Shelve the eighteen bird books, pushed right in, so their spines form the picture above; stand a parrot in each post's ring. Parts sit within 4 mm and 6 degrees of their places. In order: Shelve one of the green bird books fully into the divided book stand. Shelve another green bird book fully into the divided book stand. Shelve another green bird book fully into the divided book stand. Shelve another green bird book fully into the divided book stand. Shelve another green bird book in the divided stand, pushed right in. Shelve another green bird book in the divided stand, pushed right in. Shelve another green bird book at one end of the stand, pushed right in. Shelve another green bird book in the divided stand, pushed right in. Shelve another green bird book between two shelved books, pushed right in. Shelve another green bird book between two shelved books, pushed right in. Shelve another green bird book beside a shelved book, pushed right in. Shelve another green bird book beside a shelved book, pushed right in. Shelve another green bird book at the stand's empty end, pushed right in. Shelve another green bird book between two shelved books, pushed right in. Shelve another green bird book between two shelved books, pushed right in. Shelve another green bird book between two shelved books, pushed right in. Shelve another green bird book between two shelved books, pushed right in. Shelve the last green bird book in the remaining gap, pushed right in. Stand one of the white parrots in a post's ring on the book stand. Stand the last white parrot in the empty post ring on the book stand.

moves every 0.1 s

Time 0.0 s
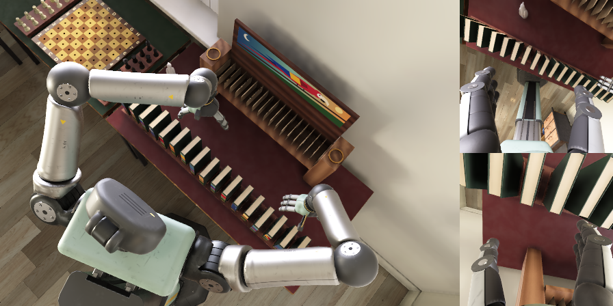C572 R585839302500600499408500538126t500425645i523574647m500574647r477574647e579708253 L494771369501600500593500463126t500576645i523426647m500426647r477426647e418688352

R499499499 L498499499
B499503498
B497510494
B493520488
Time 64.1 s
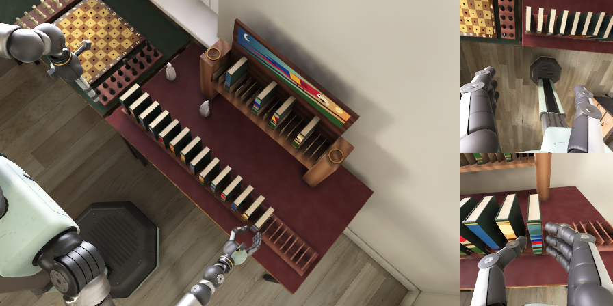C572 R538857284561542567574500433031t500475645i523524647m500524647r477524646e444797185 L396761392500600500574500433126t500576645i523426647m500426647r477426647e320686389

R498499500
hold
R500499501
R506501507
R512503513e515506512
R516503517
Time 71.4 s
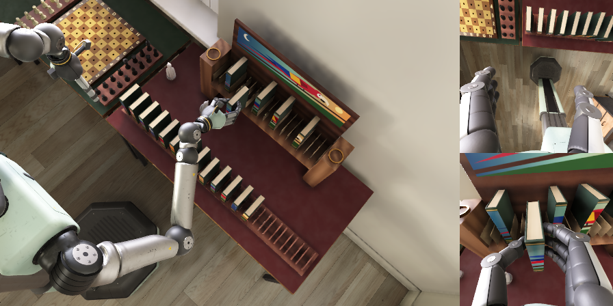C572 R518812399564540565572497431019t500480644i523517646m500517646r477517646e473811274 L395761392500600500574499433126t500576645i523426647m500426647r477426647e319686389

R510498511
R520498523e499490526
R524499528501500501500e500486531
R523500526
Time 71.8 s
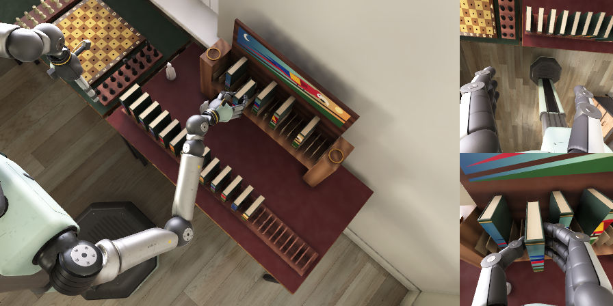C572 R526812408564540565572498431019t500480644i523517646m500517646r477517646e473807282 L395761392501600500574499433126t500576645i523426647m500426647r477426647e319686389

R515502517500500500500
R508504508500500499500
R502503502
R500500499
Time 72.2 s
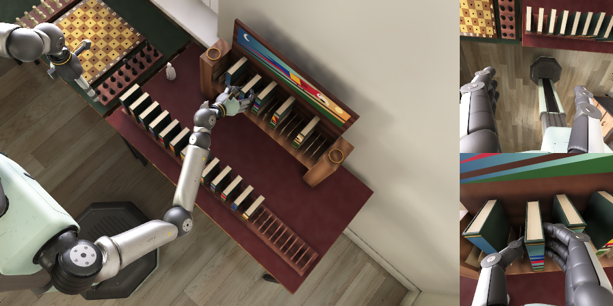C572 R531814413564540565572498431019t500480644i523517646m500517646r477517646e472805288 L395761392501600500574499433126t500576645i523426647m500426647r477426647e319686389

hold
hold
hold
hold
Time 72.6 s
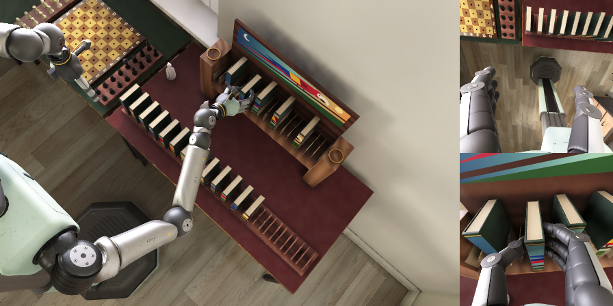C572 R531814413564540565572498431020t500479644i523517646m500517647r477517646e472805288 L395761392501600500574499433126t500576645i523426647m500426647r477426647e319686389

Rt500512496i500493498m500493498r500494498
Rt500501500i500499500m500499500r500499500
Rt500499500i500501500m500501500r500501500
hold
Rt500500499i500501500m500501500r500501500
Rt500499500i500501500m500501500r500501500
Rt500497500i500503500m500503500r500503500
hold
